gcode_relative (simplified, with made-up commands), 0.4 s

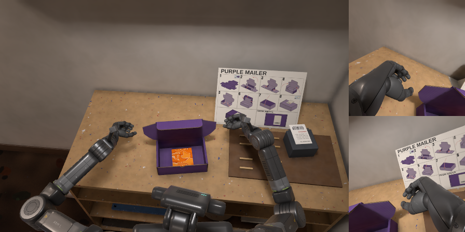R 613 -214 172, 33 75 -58, 91 -41 -1, 12, tips 15 34 125, 21 60 125, 4 61 125, -12 61 122, -28 62 109. L 597 221 172, 38 -72 -58, -88 -47 0, 24, tips 15 -27 124, 21 -67 125, 4 -66 125, -13 -67 122, -28 -69 110. Base. Camera -202 -14 1241, 63 3 -77, -1 -100 -5

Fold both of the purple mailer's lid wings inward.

T1 G91 G1 X-2.4 Y41.0 Z-0.2 A-0.2 B-0.6 C0.0 S35.7
T1 M100 (thumb) 0.0 -12.0 -0.2
T1 M100 (index) 0.0 12.3 0.4
T1 M100 (middle) 0.0 12.0 0.4
T1 M100 (ring) 0.0 11.0 0.0
T1 M100 (little) -0.1 12.3 0.0
T2 G91 G1 X1.0 Y-42.0 Z-0.2 A-0.1 B-0.6 C-0.1 S35.8
T2 M100 (thumb) 0.0 5.1 0.2
T2 M100 (index) 0.0 -6.2 0.0
T2 M100 (middle) 0.0 -6.6 -0.1
T2 M100 (ring) -0.1 -6.0 -0.3
T2 M100 (little) 0.1 -5.9 0.0
